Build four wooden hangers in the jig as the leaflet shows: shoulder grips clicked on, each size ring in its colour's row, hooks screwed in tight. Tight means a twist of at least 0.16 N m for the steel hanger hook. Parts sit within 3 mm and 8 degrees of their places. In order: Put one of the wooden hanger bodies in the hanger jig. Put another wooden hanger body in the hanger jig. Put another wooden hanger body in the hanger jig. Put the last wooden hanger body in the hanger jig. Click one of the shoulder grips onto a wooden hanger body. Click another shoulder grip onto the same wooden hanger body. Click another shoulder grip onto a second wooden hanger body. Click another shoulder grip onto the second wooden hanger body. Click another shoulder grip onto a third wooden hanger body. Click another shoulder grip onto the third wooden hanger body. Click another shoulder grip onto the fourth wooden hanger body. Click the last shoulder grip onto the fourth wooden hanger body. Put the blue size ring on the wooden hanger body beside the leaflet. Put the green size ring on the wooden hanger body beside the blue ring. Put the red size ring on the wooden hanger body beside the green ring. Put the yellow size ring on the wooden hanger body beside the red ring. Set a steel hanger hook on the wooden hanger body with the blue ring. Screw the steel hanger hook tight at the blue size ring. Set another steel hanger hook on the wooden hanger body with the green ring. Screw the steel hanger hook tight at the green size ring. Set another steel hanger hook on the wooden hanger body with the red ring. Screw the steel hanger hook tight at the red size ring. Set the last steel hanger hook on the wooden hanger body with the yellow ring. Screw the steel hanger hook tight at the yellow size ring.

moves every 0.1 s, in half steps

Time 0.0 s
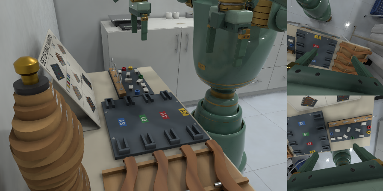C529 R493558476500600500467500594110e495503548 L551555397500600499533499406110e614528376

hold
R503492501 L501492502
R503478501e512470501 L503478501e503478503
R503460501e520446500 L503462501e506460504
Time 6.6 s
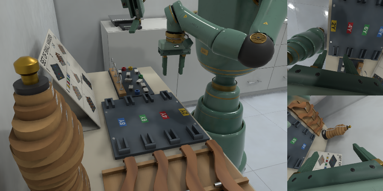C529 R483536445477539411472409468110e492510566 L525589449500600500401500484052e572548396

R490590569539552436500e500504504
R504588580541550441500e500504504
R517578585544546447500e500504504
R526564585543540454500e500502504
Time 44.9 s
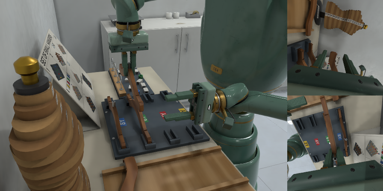C529 R486573415500600500404500474011e487519487 L513582374404500473500400501052e626568350

R565508525 L518508425505498482500
R585518527 L494516450509498467500
R588526528499500498500 L471522476513498452500
R573542524 L459528492516500444500
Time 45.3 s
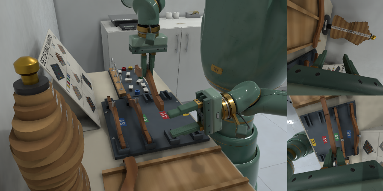C529 R502577420499600499404499474011e486520491 L512586362407524473477403494052e625559342

R551564516 L457530498516500440500
R535570508 L460528499518500439500e409472478
R521562503 L462528500518500439500
R510552502 L466526498518500439500
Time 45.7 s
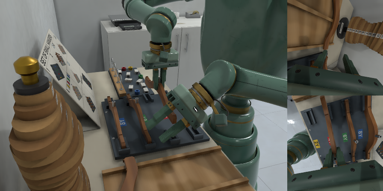C529 R510592422500600500404500474011e488529491 L503592361427565478437424483052e606554338

R503546503 L467524500518500439500
R501534502 L467520500519500441500
R500526500 L467518500519500441500
R502516499 L467518500519500441500
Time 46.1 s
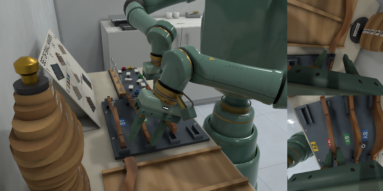C529 R511600423500600500404500474011e489535491 L495598360464593488411463475052e583549342

L469518499516498444500
R501500502 L476520500512498455500
L485530500509500472500
L495536498505500487500
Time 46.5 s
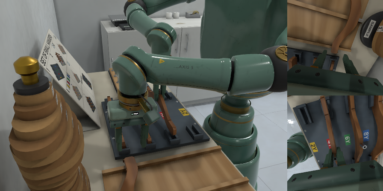C529 R511601423500600500404500474011e489536491 L489602360496600498404496473052e563544355

L501532497500498496500
L501522497
L500508500
hold
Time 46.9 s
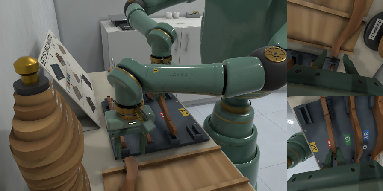C529 R511601423500600500404500474011e489536491 L489608360500600499404500473052e561545357

hold
hold
hold
R500500500 L500508500
R500502500500498500500 L502516499
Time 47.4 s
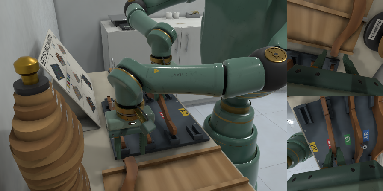C529 R511601423500600500404500474011e489536491 L489609360500600499404500473052e561545357

R499504498 L503526501
R499506498 L503532501
R499510498 L500530500
R500512500 L500526500500500500500
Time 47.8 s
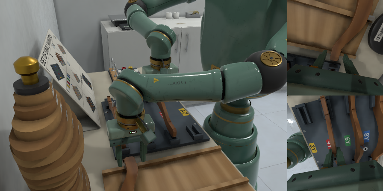C529 R510603422500600500404500473011e490537491 L489615360500600499404500473052e561548359

R501514502 L501520502
R500516500 L501512502
R500514500
R500512500 L500500500
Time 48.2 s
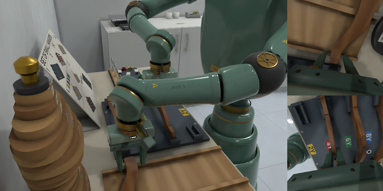C529 R510606422500600500404500473011e491539491 L489618360500600499404500473052e560549361

hold
L500498500500500500468
R500502500500498500500
hold
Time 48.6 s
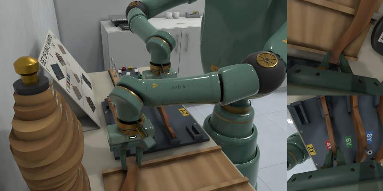C529 R510607422500600500404500473011e491540491 L489618360500600499404500473029e560549361

hold
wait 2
R501502502500498500529 L500486500
L501472502
R501500502 L501458502499500507500
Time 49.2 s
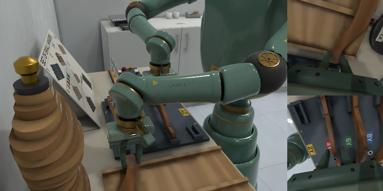C529 R510607422500600500404500472040e491540491 L489615360500600499404500473029e561548360

R501494502 L504448505494500516500
R502490499 L507452510490500531500
R502486499 L507460515487500548500
R502464499 L506460517484500556500
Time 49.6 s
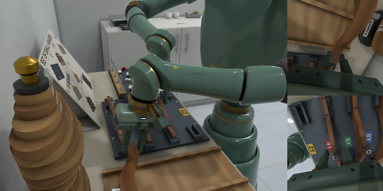C529 R510606422500600500404500472040e490539491 L489606361481598493406480473029e573549349

R499440498 L507460519485502558500
R491430489 L507458519485502558500
R483430477 L507456519485500558500
R476432467500502500500 L507454519483500559500
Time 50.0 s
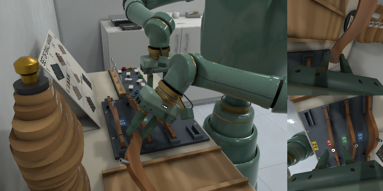C529 R508591420500600499404500472040e488529489 L491596366437576481427435480029e590554343

R474438463 L508454518483500559500
R471436461 L509452520484500560500
R471436461e509468467 L512450521484500560500
R471436461 L514450520482500561500
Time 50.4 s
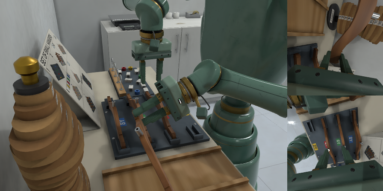C529 R502577411501600500404500473040e489520482 L493585370411539474463408490029e603562345

R472440462 L513452523482500557500e536536525
R471438461 L507460539487500548500
R471438461 L497472556490502535500
R471436461 L485486577493500519500
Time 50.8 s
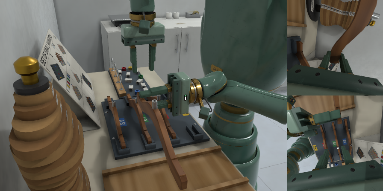C529 R495563402501600500404501473040e493512475 L495576378404503473497400500029e607570352

R472438462 L475496593
R478452471 L473502598498500501500e447536566
R485466478499502503500 L474500600e447530566
R493482490 L471500599e450528574
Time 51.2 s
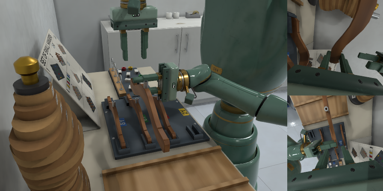C529 R491553396501600500404501473040e499506467 L490576397404500472500400501029e596579367

L473500598e452524577
L474500600e455516578
R500500500 L475500598e457510579
L477500583e464506570
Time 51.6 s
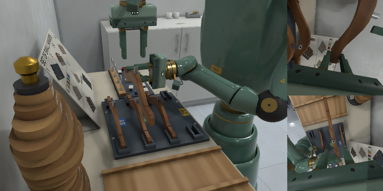C529 R490552395500600499404500474040e499506467 L483576421404500472500400501029e585583385

L481500568e471502557
L489500547e480498538
L495498527
L499498512
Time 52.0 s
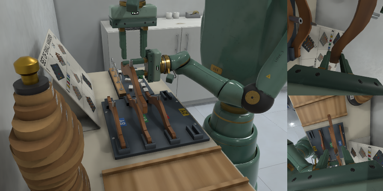C529 R490552395500600499404500474040e499506467 L479576432404500472500400501029e581583394

hold
hold
hold
hold
R498510510
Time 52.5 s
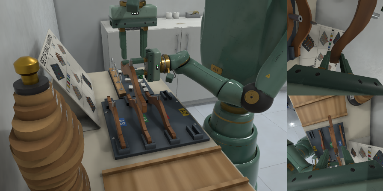C529 R490552395500600499404500474040e499506467 L479576433404500473500400501029e581583395

R496522520
R492536530502500499500
R490544535502502499500
R494546529
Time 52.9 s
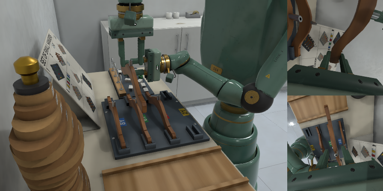C529 R488561402500600500403500474040e494510473 L479576433404500473500400501029e581583394

R496542520
R500530509
R502520504
hold
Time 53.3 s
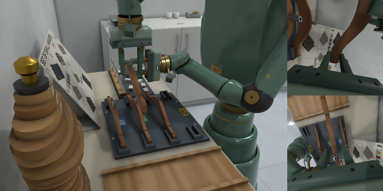C529 R488567404500600500403500474040e493515475 L479576433404500473500400501029e581583395

R500502500
R500498500500500500460
hold
hold
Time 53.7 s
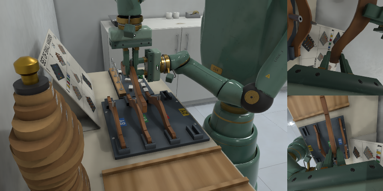C529 R488567403500600500403500474011e493515475 L479576433404500473500400501029e581583395

hold
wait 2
L500500500500500500523
hold
hold
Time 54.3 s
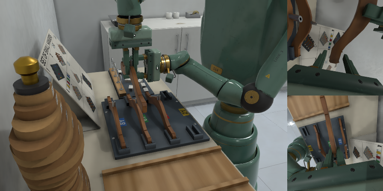C529 R488567403500600500403500474011e493515475 L479576433404500473500400501052e581583395

hold
L508498503
L520500506
L534500498
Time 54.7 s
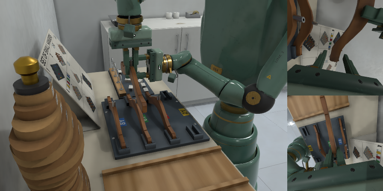C529 R488567403500600500403500474011e493515475 L481576433404500473500400501052e582584395

R501498502 L545498477
R500498504 L550498451
R497498512 L549498420
R495498518 L546498404e555490409
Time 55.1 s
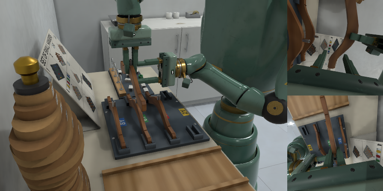C529 R487567405500600500403500474011e492515477 L493576420404500473499400501052e592586384

R496496520 L546498399e556478406
R496496520 L544498396e562472410
R494496520500498500500 L546498395e565464413
R494496520 L547498397e567456416
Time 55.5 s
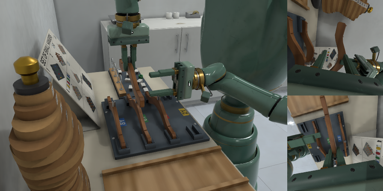C529 R486567410500600500404500474011e490515481 L503576397404500473500400501052e606579364

R494496520 L546498395e570446422
R495496522 L547498397e570438428
R499496522 L546498399e567432436
R515498524 L545498398e564426442
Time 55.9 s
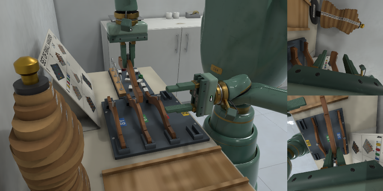C529 R485566414500600500404500474011e488515486 L513576374404500473500400501052e621566347

R544502524 L544498398e559424451
R570504527 L538498401e552426461
R590506529 L534498401500498500500e543428469
R599508529 L527498415e531440477
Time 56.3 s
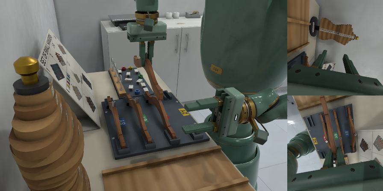C529 R502568420499600500404499474011e486513491 L521575352404500473500400501052e633549338

R601508528 L520498438
R598512527 L511498462
R594516527
R576532522e507520481 L501500497
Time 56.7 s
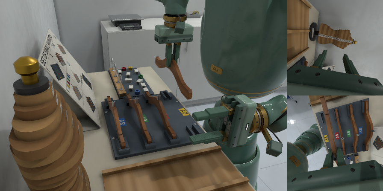C529 R520570425499600500404499474011e487512489 L523575345404500473500400501052e636543335

R551556514
R533572509499498498500
R523578507
R516572506 L501498502
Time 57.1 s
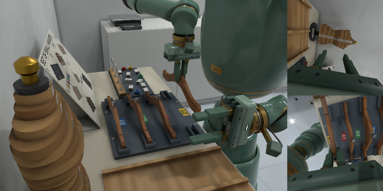C529 R529587428500600500404500473011e488523487 L523575345404500473500400501052e636543336

R512560503
R505548502
R503542501
R502534499e506532504
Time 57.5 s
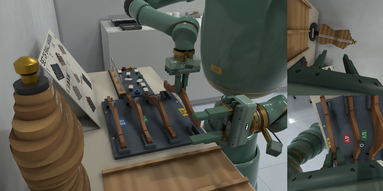C529 R530598428500600500404500473011e490532487 L523575345404500473500400501052e636543336

R500522500e506526504
R500514500e503514503
hold
hold
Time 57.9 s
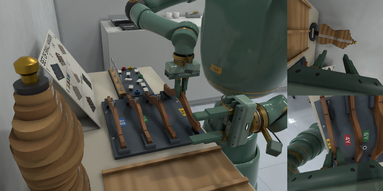C529 R530601428500600500404500473011e491536487 L523575345404500473500400501052e636543336

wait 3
R501500502
R499502503
R498504501
R498506501
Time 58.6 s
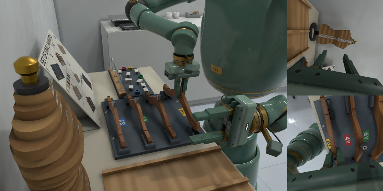C529 R530602428500600500404500473011e491536488 L523575345404500473500400501052e636543336

R500510500
R500512500
R501514502
R501516502
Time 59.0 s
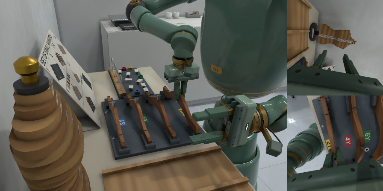C529 R530605428500600500404500473011e491538488 L523575345404500473500400501052e636543336

R500516500
R500512500
hold
R501502502498500501500
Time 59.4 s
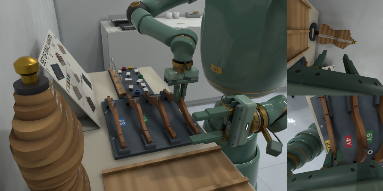C529 R530607428500600500404500473011e492540488 L523575345404500473500400501052e636543336

hold
hold
R500500500499500498529
hold
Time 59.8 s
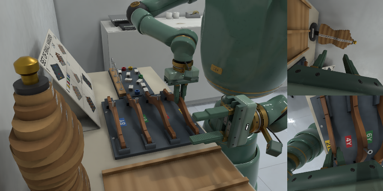C529 R530607428500600500404500473011e492540488 L523575345404500473500400501052e636543336

R500498500
R502496499
R502492499
R501482502500500500488
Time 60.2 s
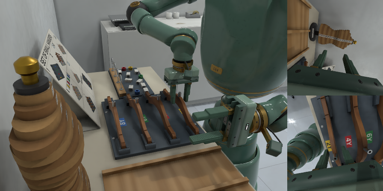C529 R530606428501600499404500473040e492539488 L523575345404500473500400501052e636543336

R496458506
R490438516
R474448543501502502500
R457472568
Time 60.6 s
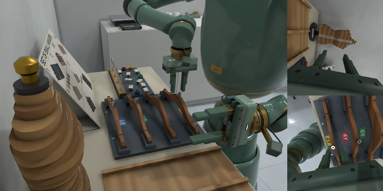C529 R527596432500600499404500474028e488531492 L523575345404500473500400501052e636543336

R443502586502502499500e479502607
R438526595501504497500
R435536598
R437536597501502502500
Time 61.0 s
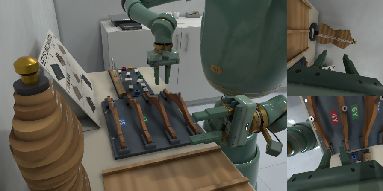C529 R513600452501600499403501476028e485533519 L523575345404500473500400501052e636543336

R440536594501504502500
R444536588
R457536564
R476534538
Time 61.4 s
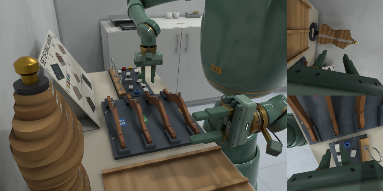C529 R502607470500600499403500477028e490534540 L523575345404500473500400501052e636543336

R490528518
R498520505
R500508500500502500500
R500502500
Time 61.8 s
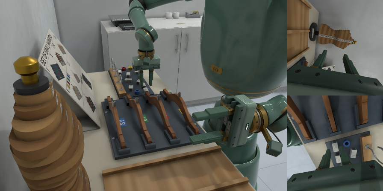C529 R500613473500600499403500478028e492536542 L523575345404500473500400501052e636543336

hold
hold
hold
R501498502 L499500503
R498498505 L495500504 B500502502
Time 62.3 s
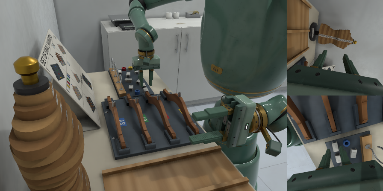C529 R500613473500600499402500478028e492536542 L523575345404500473500400501052e636543336

R496500511 L491498509500502500500 B499504503
R495500513500502500500 L488498512 B499505504
R493498519 L484498518500502500500 B499507506
R491500524500504500500 L477500522500504500500 B498508507
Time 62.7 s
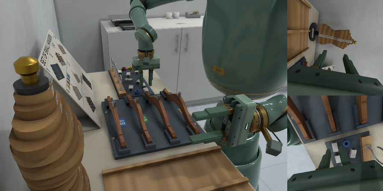C529 R500613473500600499403500478028e493535542 L523575345404500473500400501052e637545335

R490500527 L474500525 B498509508
R487498530500504500500 L471498529500504500500 B498511509
R485498535500504500500 L469498532500504500500 B497513510
R484500538500504500500 L467500533500504500500 B497513511
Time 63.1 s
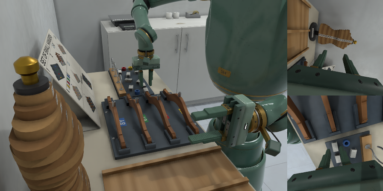C529 R500613473501600499402500478028e497534542 L522575345404500473500400501052e638551334

R485500540500506500500 L464500536500506500500 B497514512
R482500541501506502500 L459498541500506500500 B496515513
R482498541501504502500 L461498540500506500500 B496515513
R483498545500504500500 L461498540500506500500e459522508 B496516513
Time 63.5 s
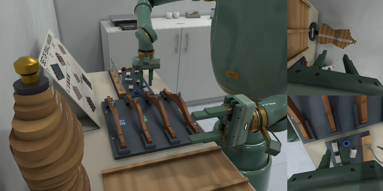C529 R500613473500600499403500478028e502531541 L523575346404500473500400501052e640558333

R483500545502506499500 L461500540500506500500e457520507 B497515513
R483500543502506499500 L459500541500506500500 B497515513
R482500541500506500500 L460500538500506500500 B496515513
R483500541500506500500 L462498537500506500500 B496515512
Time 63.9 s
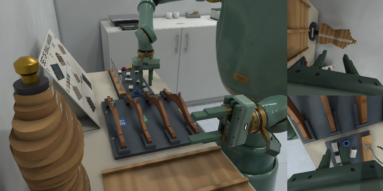C529 R500613473500600500402500478028e508528539 L523575346404500473500400501052e641563331

R485498540500504500500 L465498538 B497514512
R485498535500504500500 L467498533500504500500 B497513511
R485500534500504500500 L468500530500504500500 B497512510
R488500532500504500500 L471500529500504500500 B498511509
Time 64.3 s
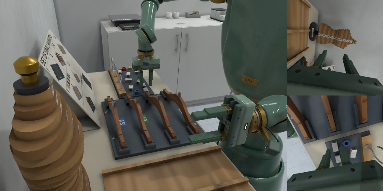C529 R500612473500600500402500478028e513525537 L523575346404500472500400501052e641567331

R490500527 L476498524500504500500 B498510508
R490500522500502500500 L481500520 B498508507
R493500519500504500500 L484500518500502500500e481500502 B498507506
R494500516 L487498515500502500500 B499505504
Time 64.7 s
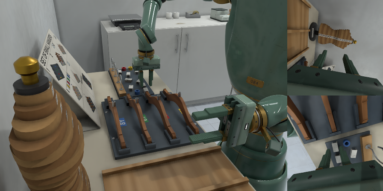C529 R500613473500600500402500478028e516523535 L523575345404499472500400501052e641568330

R497498508 L493498508500502500500 B500503503
R497500503
hold
hold
